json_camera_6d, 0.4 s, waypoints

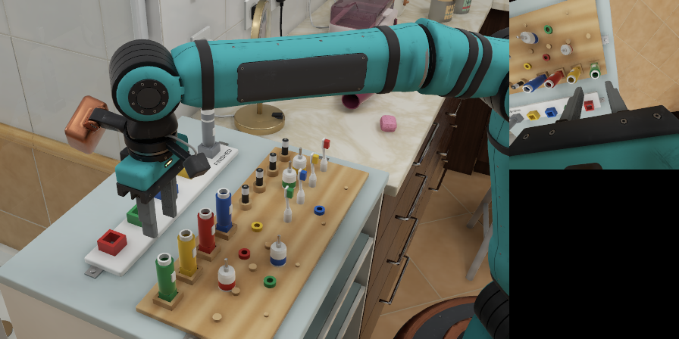R -138 72 877, -1 81 58, -44 52 -73, 41. Camera 735, 1 -82 -58
{"arm": {"position": [-0.138, 0.072, 0.877], "rotation": [0.898, 0.261, -0.354, -0.440, 0.518, -0.734], "gripper": 0.041}}

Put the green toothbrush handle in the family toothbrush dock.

{"arm": {"position": [-0.139, 0.160, 0.936], "rotation": [0.895, 0.263, -0.360, -0.446, 0.514, -0.733], "gripper": 0.041}}
